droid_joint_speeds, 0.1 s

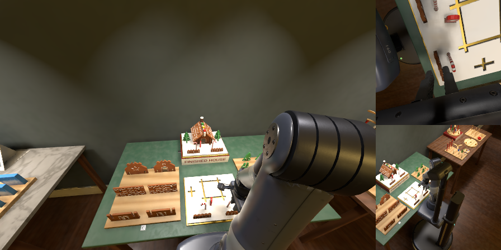R joints 28 17 132 1 31 -117, 261 -104 124, 1 1 -100, 100 -2 1, 20. Torso joints 581. Base. Camera 27 143 782, 81 -9 -59, -11 -99 0

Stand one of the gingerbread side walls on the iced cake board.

[-1.20, -0.37, 0.10, -0.01, 0.27, 1.21, 0.81, 0.000, 0.000, 0.000, 0.00]
